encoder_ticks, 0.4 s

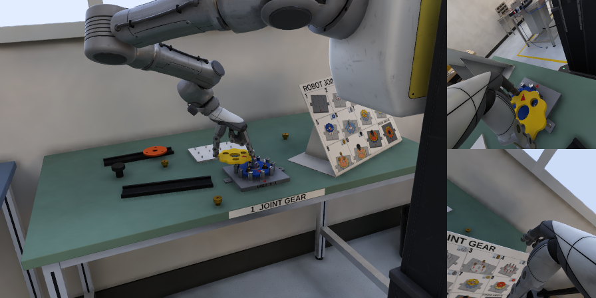R joints 46 89 -37 115 -108 66 -137, 559 -358 354, 0 0 -100, 100 0 0, 104, tips 9 -10 133, 25 112 135, 7 113 135, -11 113 131. L joints 62 59 -85 107 111 -48 -71, 509 185 85, 1 0 -100, 40 91 0, 65, tips 10 3 134, 17 -107 136, 7 -49 68, -11 -46 60. Torso joints 881. Base. Camera -458 552 514, 88 -30 -37, -35 -94 -5
2575,3056,1628,3351,822,2800,485,104,9,-10,133,25,112,135,7,113,135,-11,113,131,2750,2716,1086,3261,3311,1498,1238,65,10,3,134,17,-107,136,7,-49,68,-11,-46,60,881,0,0,2048

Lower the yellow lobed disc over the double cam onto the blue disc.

2574,3056,1629,3352,822,2799,486,104,9,-10,133,25,112,135,7,113,135,-11,113,131,2809,2556,1079,3150,3351,1254,960,51,11,-36,133,17,-70,138,7,-49,67,-11,-46,60,882,0,0,2048
